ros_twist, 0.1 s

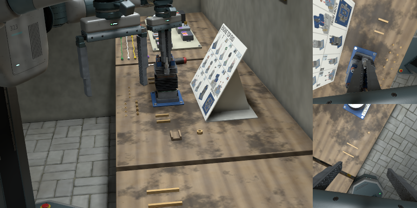R 732 -405 348, 0 1 -100, -64 -77 0, 128. L 520 323 192, 0 0 -100, -55 -84 0, 9. Base. Camera 1329 -1380 734, -42 83 -36, 90 43 -6

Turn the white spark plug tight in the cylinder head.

right_twist: {linear: {x: 0.000, y: 0.000, z: 0.000}, angular: {x: 0.00, y: 0.00, z: 0.00}}
right_gripper: {position: 0.128}
left_twist: {linear: {x: 0.000, y: 0.000, z: 0.000}, angular: {x: 0.00, y: 0.00, z: -0.04}}
left_gripper: {position: 0.000}
cmd_vel: {linear: {x: 0.000, y: 0.000}, angular: {z: 0.00}}
